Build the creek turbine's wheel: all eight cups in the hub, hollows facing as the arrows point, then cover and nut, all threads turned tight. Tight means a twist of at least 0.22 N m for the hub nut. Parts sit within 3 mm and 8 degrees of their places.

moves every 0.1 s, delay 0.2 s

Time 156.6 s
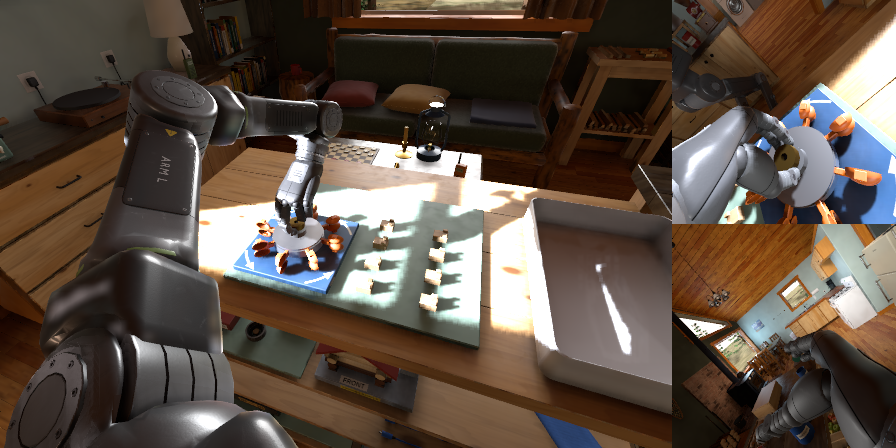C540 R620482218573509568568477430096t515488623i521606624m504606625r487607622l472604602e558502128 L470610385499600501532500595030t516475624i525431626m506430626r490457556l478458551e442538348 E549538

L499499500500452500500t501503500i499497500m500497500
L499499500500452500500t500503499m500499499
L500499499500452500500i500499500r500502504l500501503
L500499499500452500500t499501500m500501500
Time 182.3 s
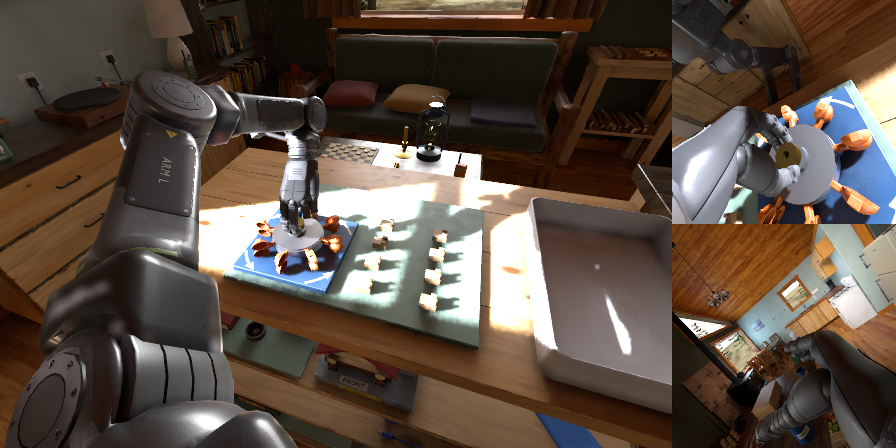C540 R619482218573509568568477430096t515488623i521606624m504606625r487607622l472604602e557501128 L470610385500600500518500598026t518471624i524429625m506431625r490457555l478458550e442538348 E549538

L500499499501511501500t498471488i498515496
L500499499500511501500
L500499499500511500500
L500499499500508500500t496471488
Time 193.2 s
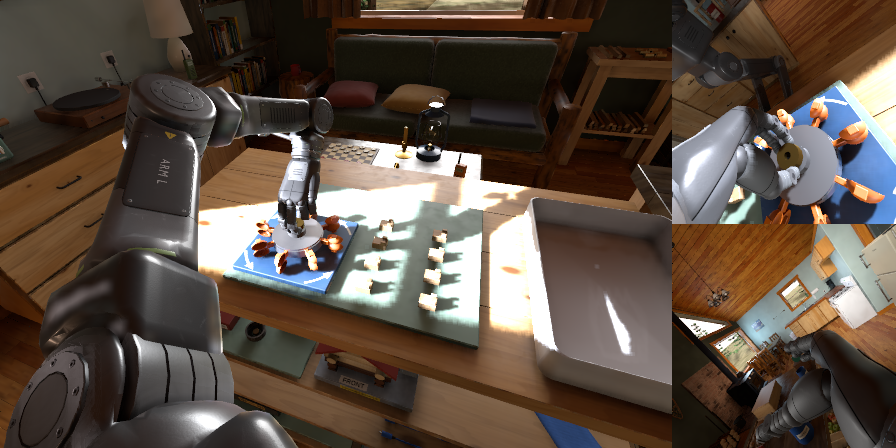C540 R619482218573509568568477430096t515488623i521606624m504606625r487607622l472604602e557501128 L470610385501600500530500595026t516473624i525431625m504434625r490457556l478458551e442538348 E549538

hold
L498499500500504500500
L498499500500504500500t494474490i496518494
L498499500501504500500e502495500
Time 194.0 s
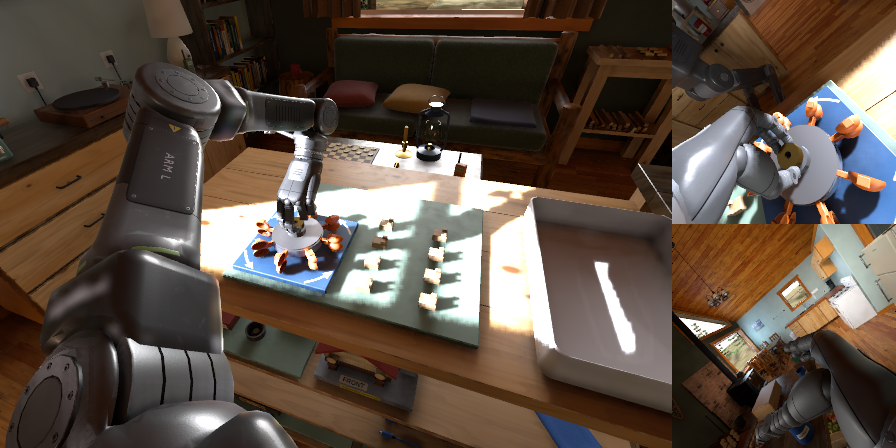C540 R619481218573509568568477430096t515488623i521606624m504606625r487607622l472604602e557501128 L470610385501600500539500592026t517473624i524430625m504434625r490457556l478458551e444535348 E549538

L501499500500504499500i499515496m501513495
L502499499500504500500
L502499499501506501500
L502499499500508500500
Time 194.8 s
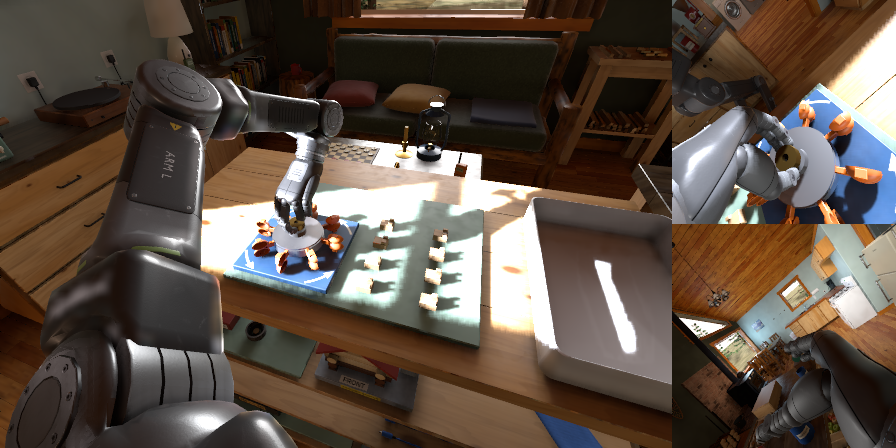C540 R619481218573509568568476430096t515488623i521606624m504606625r487607622l472604602e557501128 L470610385500600500550500587026t515474624i524433625m506432625r490457556l478458551e445535348 E549538

L502498499500496500500t499500500i500501500m500501500
L502498499500495500500t500501500i500499500m500499500
L502498500500496500500t500501500i500498500m500498500
L502499500500497500500t500501500i500498500m500498500
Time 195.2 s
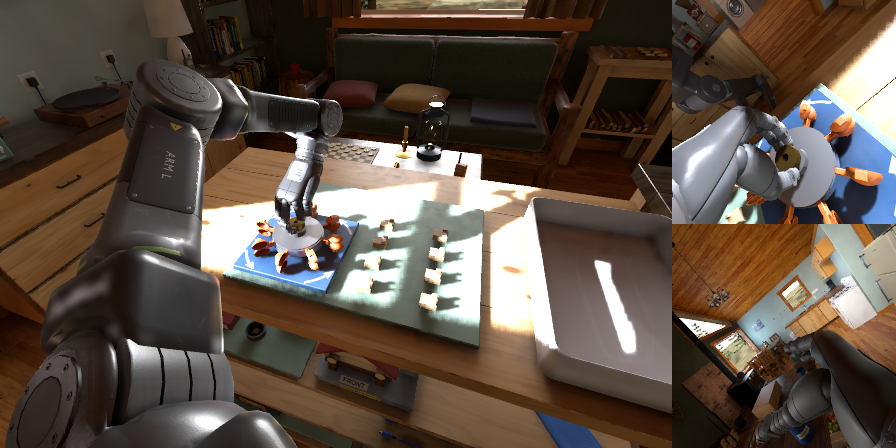C540 R619481218573509568568477430096t515488623i521606624m504606625r487607622l472604602e558501128 L470609385500600500545500589029t515476624i524432625m506431626r490457556l478458551e444535348 E549538

L502497499500497500500t499502500i500498500m500498500
L501489499t499509500i499491500m500492500r500501502l500501503
L501478500500497500500t500514500i500483500m500487500r500502506
L501469499500487500500i499487500r500501505l501502506
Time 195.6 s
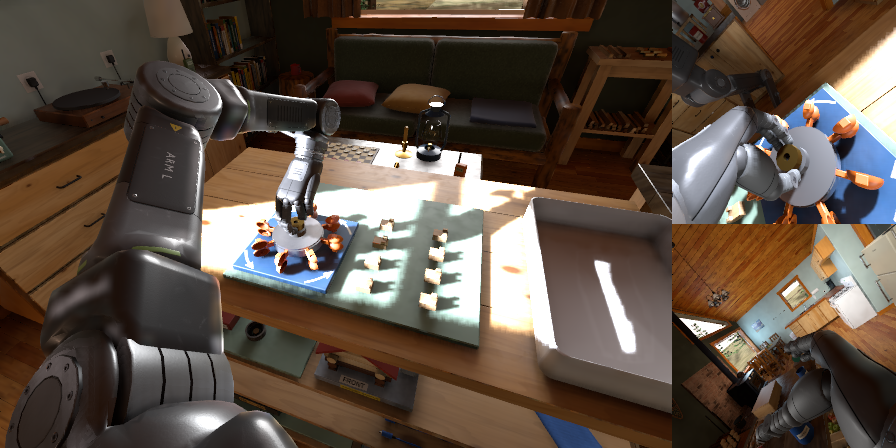C540 R619481218573509568568477430096t515488623i521606624m504606625r487607622l472604602e557501128 L470608385500600500541500591036t515479624i524428625m506427626r490457556l478459551e444535348 E549538

L501464498500476500500i500494500r500501503
L500463496500468500500t500502500r500500502l500500503
L499465493500464500500r500500502l500500502
L499468487500463500500r500500502l500500502
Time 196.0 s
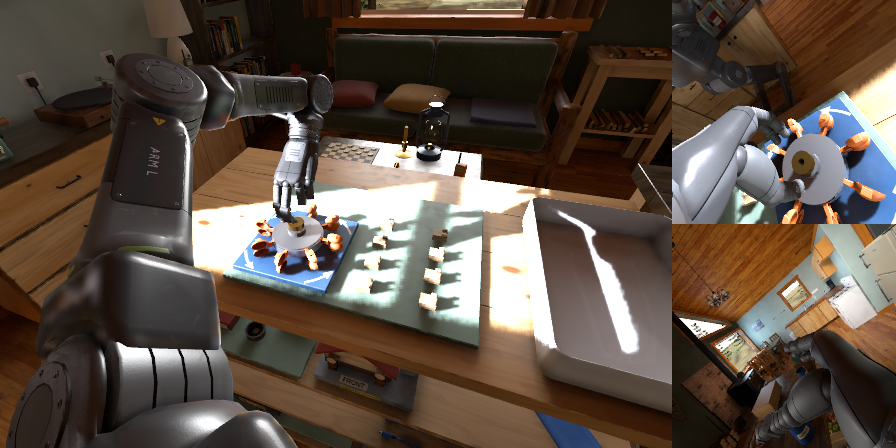C540 R619481218573509568568477430096t515488623i521606624m504606625r487607622l472604602e557501128 L470594384500600500512500599059t515490624i524416625m506416626r490459562l479460557e438532345 E549538

L499473482500464500500r500500502l501501502
L498483476500465500500r500500502
L498493472499467500500
L500498472499471500500r500501501
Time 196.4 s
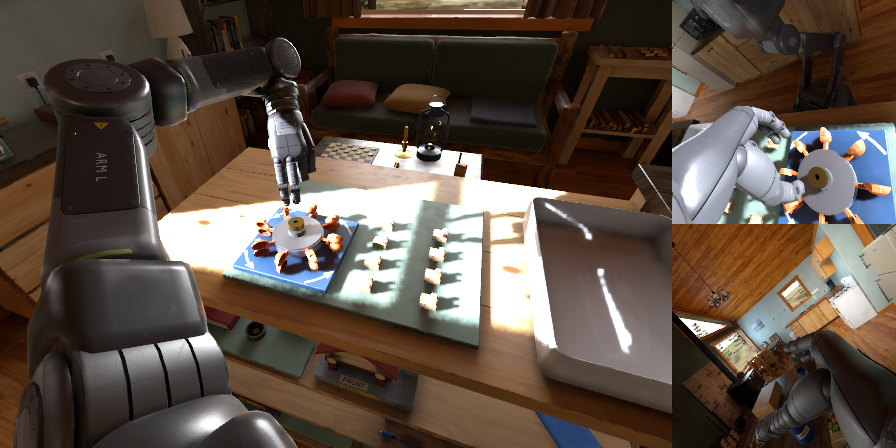C540 R619481218573509568568477430096t515488623i521606624m504606625r487607622l472604602e557501128 L469582377500600501459499591059t515490624i524416625m506416626r490459564l479461559e420536339 E549538

L501499478499476500500r500501501e479569488
L501499487499484500500e492545493
L501499496499493501500
L502499499
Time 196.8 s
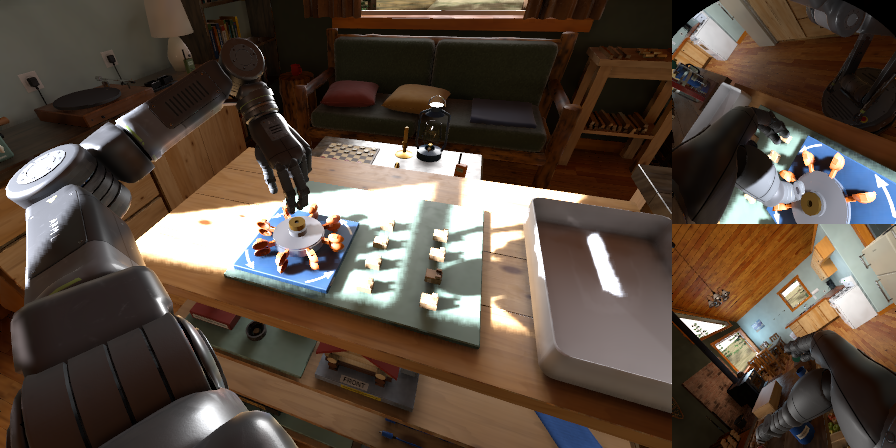C540 R620481218573509568568476430096t515488623i521606624m504606625r487607622l472604602e558501128 L469582368501600500430500572059t515490624i524416625m506416626r490460566l479461559e410561334 E549538

hold
hold
hold
hold
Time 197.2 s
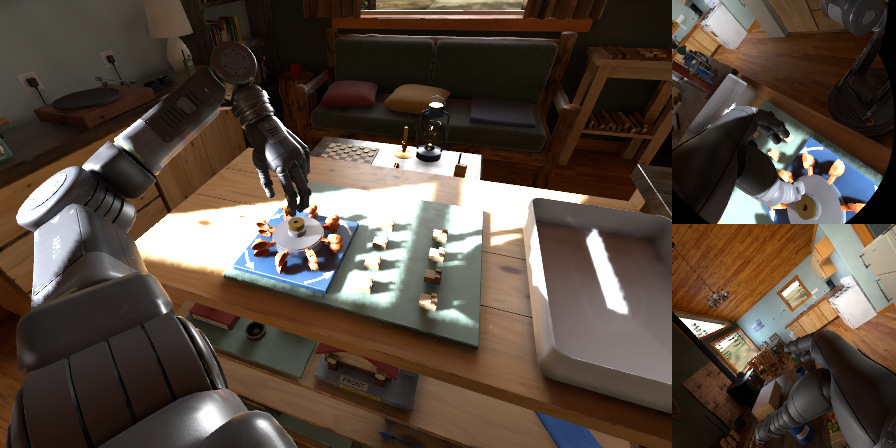C540 R619482218573509568568477430096t515488623i521606624m504606625r487607622l472604602e558501128 L469582367500600500429500571059t515490624i524416625m506416626r490460566l479461559e409561333 E549538

hold
hold
hold
hold
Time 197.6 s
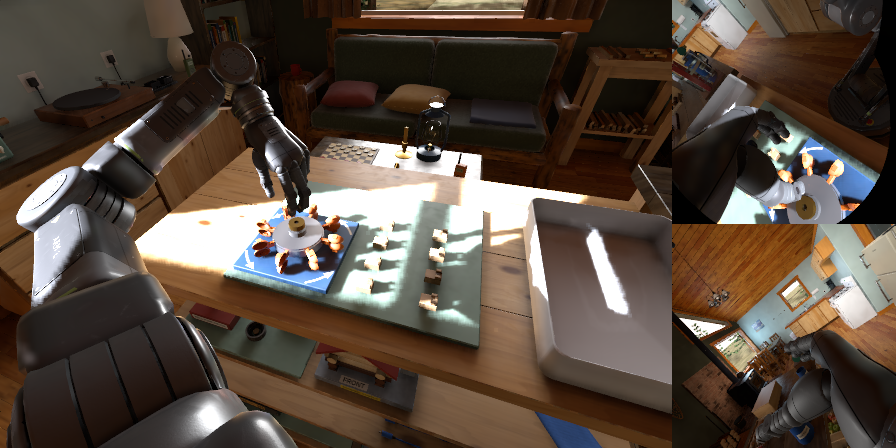C540 R619481218573509568568477430096t515488623i521606624m504606625r487607622l472604602e558501128 L469582367500600500429500571059t515490624i524416625m506416626r490460566l479461559e410561333 E549538

hold
hold
hold
hold
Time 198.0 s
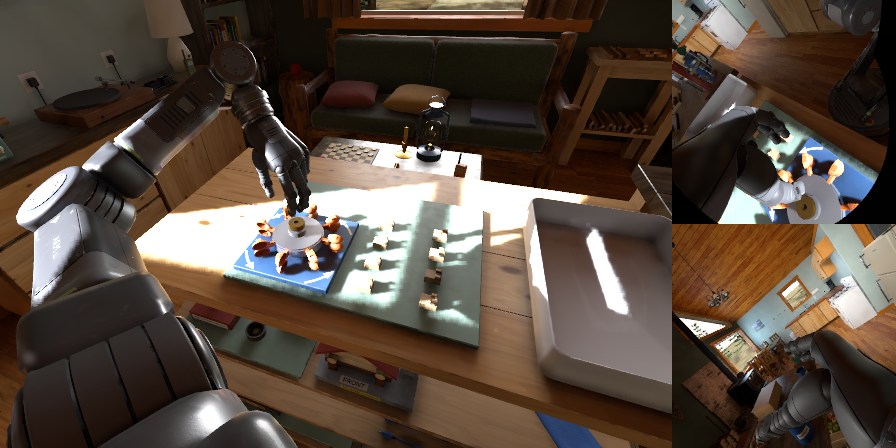C540 R619481218573509568568477430096t515488623i521606624m504606625r487607622l472604602e558501128 L469582367500600500429500571059t515490624i524416625m506416626r490460566l479461559e410561333 E549538

hold
hold
hold
hold
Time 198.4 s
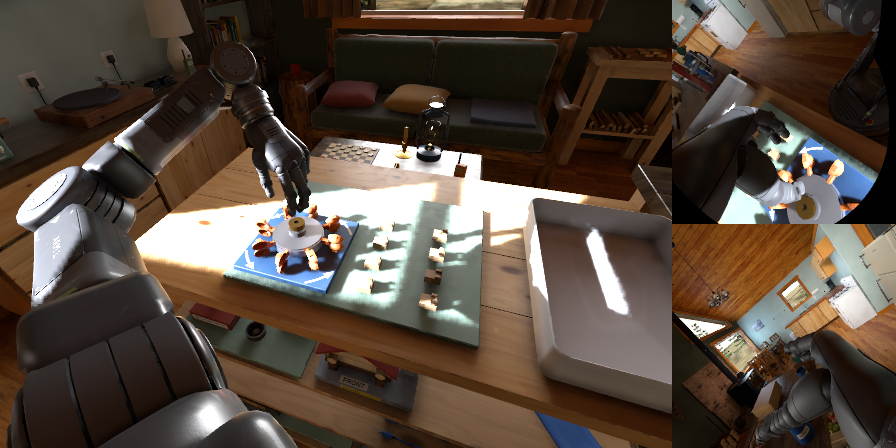C540 R619481218573509568568477430096t515488623i521606624m504606625r487607622l472604602e558501128 L469582367500600500429500571059t515490624i524416625m506416626r490460566l479461559e410561333 E549538

done
